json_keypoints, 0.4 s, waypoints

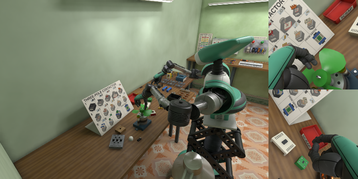R 492 -167 999, 0 -1 -100, 94 34 0, 0, tips 33 78 94, 29 110 121, 5 40 64, -10 37 58, -22 37 55. L 498 183 972, 0 0 -100, -93 36 0, 50, tips 15 -14 125, 24 -79 126, 6 -79 126, -10 -40 66, -22 -40 59. Base. Camera 112 1028 1578, 42 -79 -44, -89 -45 -4
{"right": {"points": [492.5, -166.3, 1119.1, 483.1, -170.8, 999.1, 501.9, -164.0, 999.1], "thumb": [33.2, 78.2, 94.3], "index": [29.2, 110.1, 121.4], "middle": [5.4, 40.0, 64.1], "ring": [-9.8, 37.4, 58.3], "little": [-22.1, 37.2, 54.6]}, "left": {"points": [498.5, 183.4, 1091.7, 465.6, 195.8, 971.8, 530.7, 170.3, 971.7], "thumb": [15.1, -14.1, 124.7], "index": [24.1, -79.0, 125.6], "middle": [6.0, -79.1, 125.5], "ring": [-10.1, -40.4, 65.9], "little": [-21.7, -39.5, 59.0]}, "base": [0.0, 0.0, 0.000]}

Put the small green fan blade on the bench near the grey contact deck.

{"right": {"points": [491.5, -167.3, 1118.6, 482.2, -171.8, 998.6, 501.0, -164.9, 998.5], "thumb": [33.1, 78.3, 94.1], "index": [28.5, 109.4, 120.9], "middle": [5.3, 40.0, 64.3], "ring": [-9.8, 37.2, 58.2], "little": [-22.0, 37.2, 54.5]}, "left": {"points": [498.5, 183.5, 1073.7, 465.4, 196.0, 953.8, 530.9, 170.2, 953.7], "thumb": [15.1, -14.2, 124.7], "index": [24.1, -80.0, 125.6], "middle": [6.0, -79.2, 125.5], "ring": [-10.1, -40.4, 65.4], "little": [-21.4, -39.5, 58.4]}, "base": [0.0, 0.5, 0.000]}
